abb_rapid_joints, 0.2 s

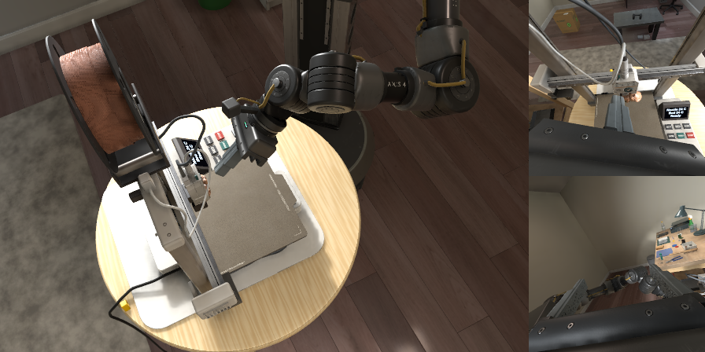R joints 93 52 -40 143 -44 -3 -35, 382 -80 621, 33 94 -7, 91 -34 -24, 110. L joints 60 20 -52 99 -65 -40 -108, 631 17 239, 56 -51 -65, -80 -54 -27, 0. Torso joints 826. Camera 990 288 1008, -42 -22 -88, -33 94 -7
T_ROB_R: MoveAbsJ [93.3,52.1,-40.2,143.3,-44.3,-3.3,-34.7], vmax, fine, tool0;
T_ROB_R: g_MoveTo 110.0;
T_ROB_L: MoveAbsJ [60.1,19.8,-51.8,99.2,-65.3,-40.3,-108.2], vmax, fine, tool0;
T_ROB_L: g_MoveTo 0.0;
Set_torso [825.6];

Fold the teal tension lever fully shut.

T_ROB_R: MoveAbsJ [93.3,52.1,-40.2,143.3,-44.3,-3.3,-34.6], vmax, fine, tool0;
T_ROB_L: MoveAbsJ [61.5,20.4,-53.5,101.1,-66.8,-38.8,-113.2], vmax, fine, tool0;
T_ROB_L: g_MoveTo 0.3;
